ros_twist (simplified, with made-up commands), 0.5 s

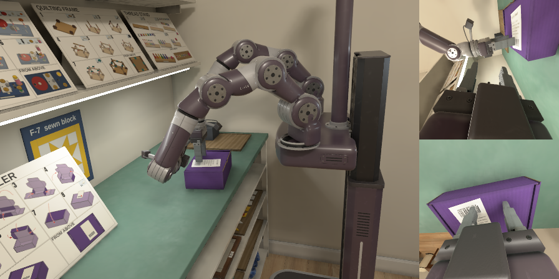R 469 30 88, 0 -1 -100, 14 -99 1, 60. L 457 208 185, 14 -99 -8, 38 12 -92, 50. Base. Camera -26 1172 561, 35 -88 -31, -94 -34 -8

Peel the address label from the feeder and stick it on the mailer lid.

right_twist: {linear: {x: -0.001, y: -0.007, z: 0.040}, angular: {x: 0.00, y: -0.01, z: 0.00}}
right_gripper: {position: 0.060}
left_twist: {linear: {x: 0.001, y: 0.001, z: -0.001}, angular: {x: 0.00, y: 0.00, z: 0.00}}
left_gripper: {position: 0.050}
cmd_vel: {linear: {x: 0.000, y: 0.000}, angular: {z: 0.000}}
